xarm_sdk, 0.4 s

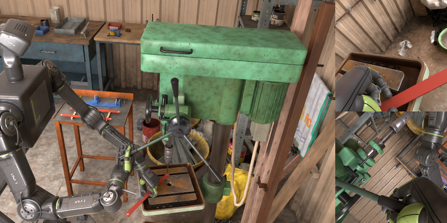R 477 -124 1067, 1 63 78, 19 76 -62, 0, tips 17 54 119, 25 58 125, 5 39 120, -12 44 119, -27 50 109. L 549 -29 696, -6 -8 -100, -88 48 1, 8, tips 17 -31 107, 18 -62 108, 7 -45 63, -10 -43 56, -22 -42 51. Base. Camera 634 -1088 1864, -1 84 -54, 100 4 4
right.set_servo_cartesian([477.5, -124.3, 1066.9, -38.5, -6.4, -9.1])
right.set_gripper_position(0)
right.move_thumb(16.9, 53.9, 119.5)
right.move_index(24.9, 57.7, 125.5)
right.move_middle(4.9, 39.1, 120.2)
right.move_ring(-11.6, 44.1, 119.0)
right.move_little(-26.8, 49.7, 108.8)
left.set_servo_cartesian([548.7, -29.0, 695.6, 179.4, -5.7, -118.8])
left.set_gripper_position(67)
left.move_thumb(17.4, -30.9, 106.6)
left.move_index(18.1, -61.6, 107.8)
left.move_middle(6.6, -45.3, 62.8)
left.move_ring(-9.8, -43.0, 55.8)
left.move_little(-21.9, -42.1, 50.6)
base.move(0.0, 0.0, 0.0)

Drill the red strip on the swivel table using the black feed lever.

right.set_servo_cartesian([482.7, -128.9, 1056.8, -38.5, -6.4, -10.1])
right.move_thumb(19.8, 76.5, 105.4)
right.move_index(19.7, 37.2, 116.3)
right.move_middle(4.8, 38.7, 120.1)
right.move_little(-27.5, 49.7, 108.7)
left.set_servo_cartesian([549.8, -29.7, 694.1, 179.2, -5.7, -118.8])
left.set_gripper_position(0)
left.move_thumb(17.8, -35.2, 104.2)
left.move_index(19.3, -55.1, 105.0)
left.move_middle(6.7, -44.5, 62.4)
left.move_ring(-9.9, -43.3, 55.7)
left.move_little(-21.2, -41.3, 51.2)
base.move(0.0, -0.1, 0.0)
